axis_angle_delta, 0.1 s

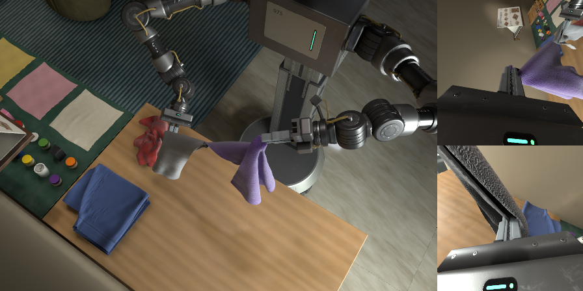R 612 -213 1118, 87 25 -42, 43 -81 39, 3. L 611 161 1525, 48 -83 -28, -26 18 -95, 3. Base. Camera 1091 356 2482, -37 -27 -89, -54 84 -3

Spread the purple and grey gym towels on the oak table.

right position: -0.8 -0.4 0.7; rotation: -0.41 -0.08 0.91 4.6; gripper: 0.0
left position: -0.8 2.2 -1.7; rotation: -0.02 0.99 -0.16 2.0; gripper: 0.0
base: 0.0 0.0 0.0
